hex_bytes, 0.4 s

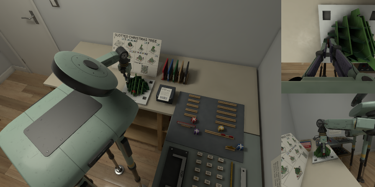R -189 998 968, 0 100 0, 94 0 -33, 8. Base. Camera 1097, -7 77 63, 100 9 0

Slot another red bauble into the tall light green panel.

7BC8D346A80180798DE66800800800
